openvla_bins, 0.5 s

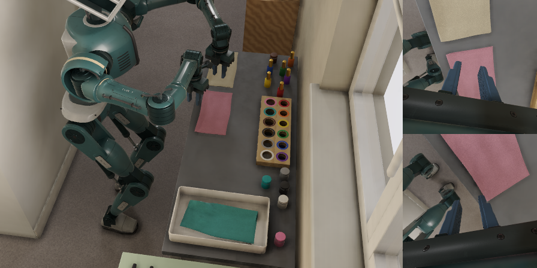R -30 -134 1844, 1 66 75, 85 39 -35, 30. L 75 -254 1955, 0 66 75, 85 39 -35, 30. Base. Camera 1399, 0 -67 -75

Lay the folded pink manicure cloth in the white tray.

139 160 122 127 87 82 69 97 148 133 128 86 81 70 128 128 128
